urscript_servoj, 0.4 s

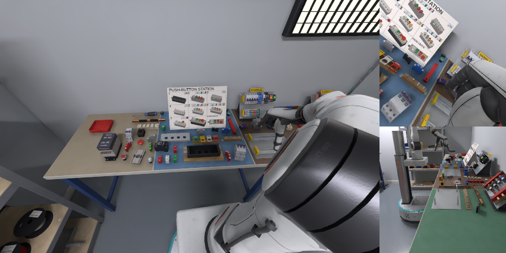R joints 54 -7 120 23 59 -90, 423 -291 1083, 0 0 -100, 100 0 0, 97, tips 21 -16 175, 22 143 178, 9 62 105, -14 57 94, -30 56 85. Torso joints 518. Base. Head -7 45. Camera 22 147 1587, 70 -8 -71, -12 -99 0
servoj([0.9362, -0.1276, 2.0886, 0.3967, 1.0331, -1.5718])
rq_move(74)
set_thumb([0.021, -0.016, 0.175])
set_index([0.022, 0.143, 0.178])
set_middle([0.009, 0.062, 0.105])
set_ring([-0.014, 0.057, 0.094])
set_little([-0.030, 0.056, 0.085])
set_torso([0.518])
set_base([0.000, 0.000, 0.0000])
set_head([-0.1183, 0.7840])

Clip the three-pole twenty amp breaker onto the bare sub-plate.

servoj([0.9387, -0.1275, 2.0888, 0.3994, 1.0350, -1.5758])
set_thumb([0.021, -0.015, 0.175])
set_index([0.022, 0.148, 0.176])
set_ring([-0.015, 0.057, 0.095])
set_little([-0.031, 0.056, 0.085])
set_base([0.042, 0.039, 0.0000])
